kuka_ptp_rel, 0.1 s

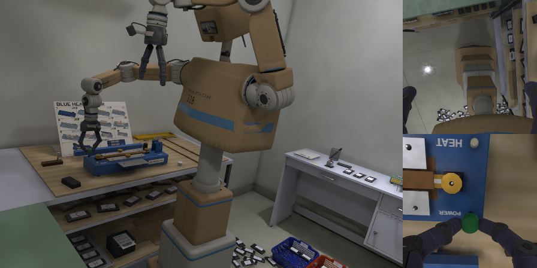R joints 80 60 -102 83 -68 -3 105, 368 -470 110, 0 0 -100, 99 14 0, 16, tips 0 -17 145, 0 16 146. L joints 162 -8 -137 84 -27 76 -73, 341 59 526, 0 0 -100, 0 -100 0, 126, tips 0 75 146, 0 -74 147. Torso joints 655. Base. Camera 728 846 600, -59 -77 -25, -81 57 15

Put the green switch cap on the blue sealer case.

R: GRIP(1.1)
